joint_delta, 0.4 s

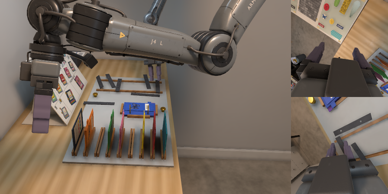R joints -57 51 -7 103 -30 -14 21, 38 -348 905, 3 34 -94, 69 -68 -23, 29. L joints 33 9 -11 79 -28 -99 24, 635 266 1177, 25 28 -93, -12 -94 -31, 94. Torso joints 786. Base. Camera 657 779 1496, -39 -78 -48, -90 43 4

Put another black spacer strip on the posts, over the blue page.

R491500413525675301261500 B500500500
